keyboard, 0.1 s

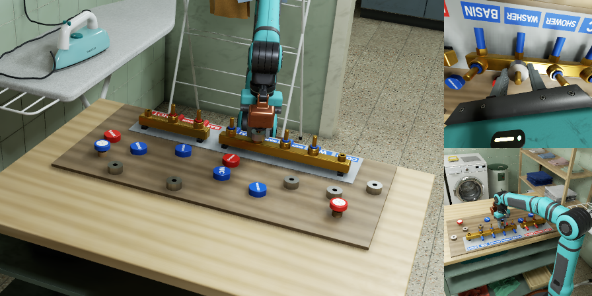R 155 923 1776, 0 100 0, 100 0 -4, 39. Base. Camera 1004, 3 48 88, 100 -6 0

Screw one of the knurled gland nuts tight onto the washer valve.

> e11 x38
